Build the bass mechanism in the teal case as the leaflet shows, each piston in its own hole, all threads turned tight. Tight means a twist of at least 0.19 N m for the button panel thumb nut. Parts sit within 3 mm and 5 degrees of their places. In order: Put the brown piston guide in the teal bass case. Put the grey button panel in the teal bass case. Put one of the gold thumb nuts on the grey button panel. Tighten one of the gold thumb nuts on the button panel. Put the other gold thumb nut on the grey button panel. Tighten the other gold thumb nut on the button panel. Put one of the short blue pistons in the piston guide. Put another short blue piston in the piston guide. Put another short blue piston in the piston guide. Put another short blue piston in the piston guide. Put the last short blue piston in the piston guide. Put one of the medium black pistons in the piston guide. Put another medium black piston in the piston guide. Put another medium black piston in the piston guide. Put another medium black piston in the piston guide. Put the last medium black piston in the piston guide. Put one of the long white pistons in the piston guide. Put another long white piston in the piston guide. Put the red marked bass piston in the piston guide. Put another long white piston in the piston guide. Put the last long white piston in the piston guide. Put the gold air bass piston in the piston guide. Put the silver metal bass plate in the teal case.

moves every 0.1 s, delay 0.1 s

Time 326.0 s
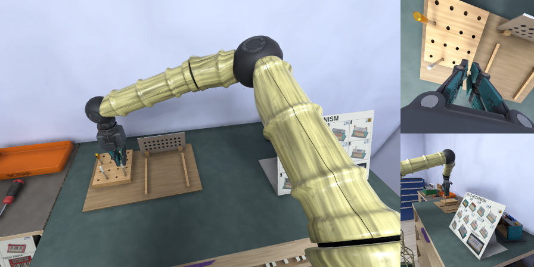C540 R423638376499600503597501523009e536541363 E495541

R505465502e511484497
R515465505499501500500
R526471509499502500500
R537481513500502500500e537487499
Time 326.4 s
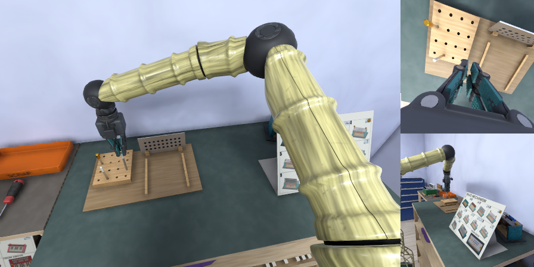C540 R430623379499600502598501521009e544532362 E495541

R546490515500502500500e543493500
R551495517500502499500e546496499
R551496518500503499500e545497498
R550497517e544497496
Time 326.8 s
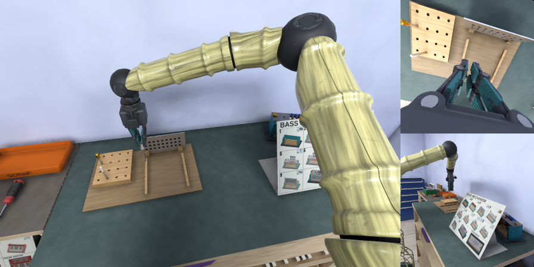C540 R448620385499600503598501518009e559530362 E495541

R550497517500502499500e542498495
R551496517500503499500e543498493
R551496517499503499500e542499492
R550497517499502499500e541500491
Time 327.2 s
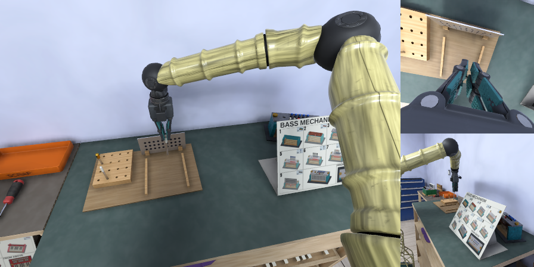C540 R473618394499600503599500514009e584529359 E495541

R550497517500502499500e540501490
R550496517500503499500e539501488
R550496517500503499500e537501487
R550497517500502499500e537502486
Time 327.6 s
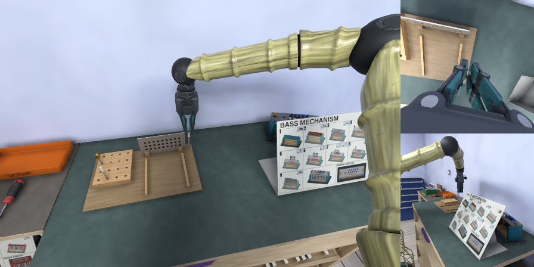C540 R495617402500600503599500510009e601529354 E495541

R549497517500502500500e535503486
R550497517500503499500e535503485
R550496517500503499500e533504485
R550496517501502499500e531505485
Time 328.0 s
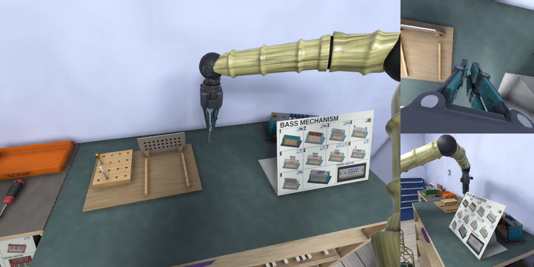C540 R517616410500600503600500506009e617531348 E495541

R550496517501502499500e530505484
R550496516500502499500e528505484
R550497516500503499500e525505485
R549497517e523505485
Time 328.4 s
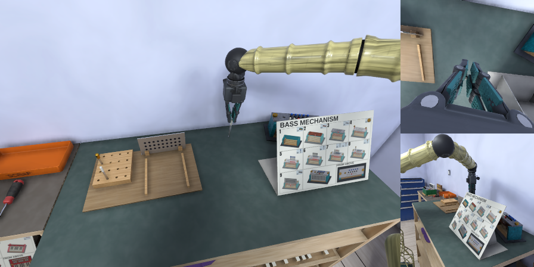C540 R537614417501600504600499504009e627533343 E495541

R549496517500502500500e522506486
R550496517500503500500e521506486
R551497517500503499500e519507487
R550497516500502499500e516506488
